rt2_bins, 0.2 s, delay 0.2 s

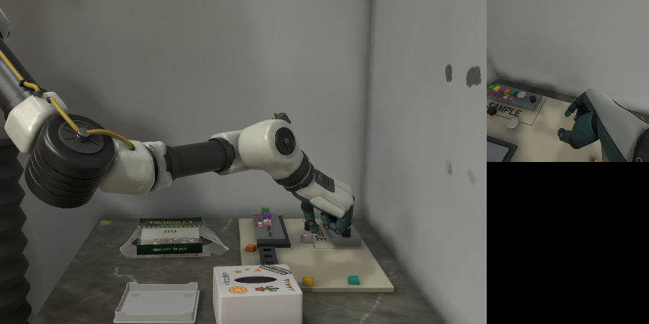R 501 -534 83, 37 31 -88, 64 -77 0, 14, tips 15 26 125, 15 67 126, 6 43 74, -10 40 66, -21 39 59. Camera -384 -1154 411, 72 67 -19, 68 -73 1

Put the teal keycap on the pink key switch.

0 116 105 118 132 125 124 218 128 128 128 128 128 128 128 128 128 128 128 128 128 128 128
